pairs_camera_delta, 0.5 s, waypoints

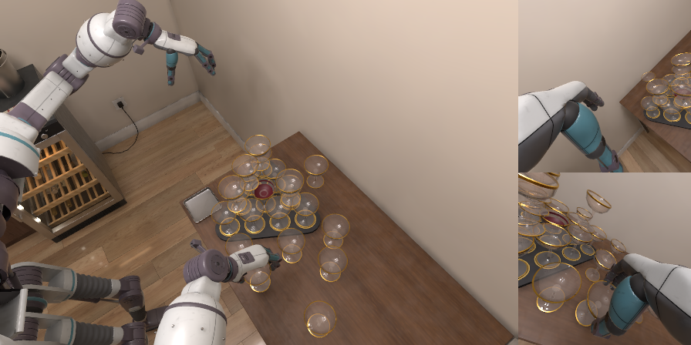R -10 298 1035, 13 58 80, 87 -45 19, 78, tips 21 8 153, 30 107 155, 6 107 155. L -228 -327 1143, 11 57 81, -95 30 -8, 119, tips 21 13 152, 30 -130 154, 6 -130 154. Camera 1123, -11 -57 -81

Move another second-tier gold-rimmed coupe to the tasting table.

R: position x=+2 y=+6 z=+9 rotation rx=-0.1 ry=+0.1 rz=+0.0 grip=-15 thumb thumb_x=+1 thumb_y=+12 thumb_z=+0 index index_x=+0 index_y=-9 index_z=+0 middle middle_x=+0 middle_y=-5 middle_z=+0 | L: position x=+0 y=+0 z=+0
